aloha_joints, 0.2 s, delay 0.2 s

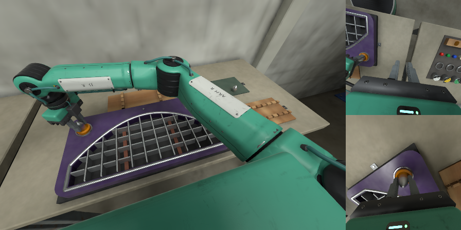R joints 90 -16 -87 67 -90 92 16, 515 248 929, -2 0 -100, 92 -39 -2, 27. L joints 149 83 -121 114 -73 112 33, 413 484 1107, 0 0 -100, -1 100 0, 22. Torso joints 560. Base. Head -17 50. Camera 127 -19 1346, 61 -19 -77, -29 -96 0
[2.602, 1.452, -2.112, 1.986, -1.268, 1.963, 0.568, 0.20, 1.576, -0.280, -1.520, 1.162, -1.567, 1.613, 0.275, 0.25, 0.560, 0.000, 0.000, 0.000, -0.296, 0.874]

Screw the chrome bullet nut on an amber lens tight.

[2.605, 1.447, -2.109, 1.981, -1.263, 1.966, 0.568, 0.20, 1.579, -0.277, -1.515, 1.163, -1.565, 1.615, 1.188, 0.16, 0.556, 0.000, 0.000, 0.000, -0.296, 0.874]
